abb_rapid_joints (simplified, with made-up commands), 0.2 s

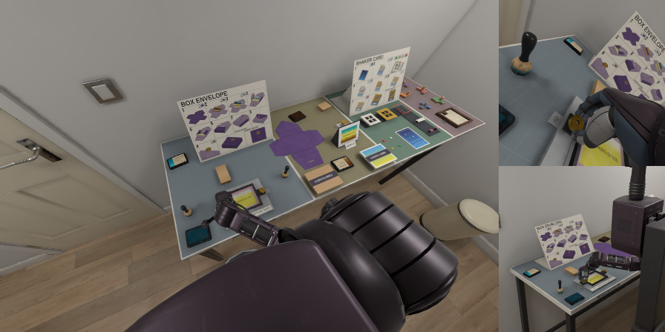R joints -6 10 -35 109 -22 -72 48, 370 -51 40, 0 0 -100, 99 -15 0, 19, tips 9 24 104, 20 56 105, 5 54 104, -8 36 47, -18 35 43. Torso joints 865. Base. Head -29 57. Camera 111 -36 712, 47 -26 -84, -48 -88 0
MoveAbsJ [-6.0,10.3,-35.0,109.1,-21.9,-72.4,47.6], v10, fine, tool0;
g_MoveTo 18.8;
Set_thumb [9.2,23.6,104.1];
Set_index [20.1,56.4,105.1];
Set_middle [5.3,53.6,104.0];
Set_ring [-8.4,35.8,47.2];
Set_little [-18.3,35.2,42.8];
Set_torso [864.9];
Set_base [0.0,0.0,0.0];
Set_head [-28.5,57.3];

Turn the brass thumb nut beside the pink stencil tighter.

MoveAbsJ [-5.8,10.1,-35.1,109.0,-21.8,-72.6,47.5], v20, fine, tool0;
g_MoveTo 26.5;
Set_thumb [10.2,18.6,104.1];
Set_index [19.1,61.4,105.1];
Set_middle [5.3,58.6,104.0];
Set_ring [-8.9,35.3,46.9];
Set_little [-17.8,34.5,42.6];
Set_base [0.0,-0.2,0.0];
